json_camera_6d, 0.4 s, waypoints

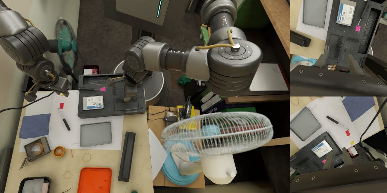R -354 -16 665, -11 37 92, -96 -26 -1, 25. L -86 -19 708, -27 37 89, -11 -93 36, 59. Base. Camera 1529, 10 -37 -92
{"right": {"position": [-0.354, -0.016, 0.665], "rotation": [-0.240, 0.891, -0.386, -0.965, -0.262, -0.005], "gripper": 0.025}, "left": {"position": [-0.086, -0.019, 0.708], "rotation": [-0.956, -0.001, -0.293, -0.108, -0.928, 0.358], "gripper": 0.059}, "base": [0.000, 0.000, 0.000]}

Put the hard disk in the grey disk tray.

{"right": {"position": [-0.350, -0.049, 0.659], "rotation": [0.307, 0.894, -0.325, -0.947, 0.251, -0.203], "gripper": 0.025}, "left": {"position": [-0.107, -0.013, 0.715], "rotation": [-0.946, -0.014, -0.325, -0.109, -0.927, 0.358], "gripper": 0.054}, "base": [0.000, 0.000, 0.000]}
